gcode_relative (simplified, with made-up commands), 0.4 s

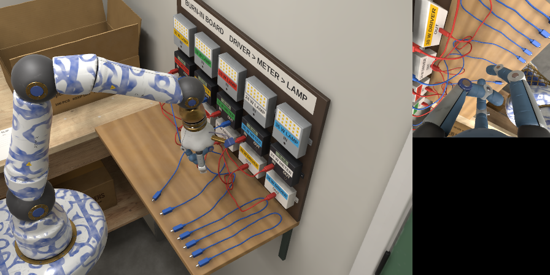R 487 -101 155, 16 0 -99, -99 -1 -16, 29, tips 0 28 102, 17 9 147, -16 10 147. Base. Camera 25 -831 1053, 40 61 -68, 85 -53 2

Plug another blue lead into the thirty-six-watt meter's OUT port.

G91 G1 X-66.3 Y-57.4 Z-48.7 A-0.2 B18.2 C0.3 S28.5
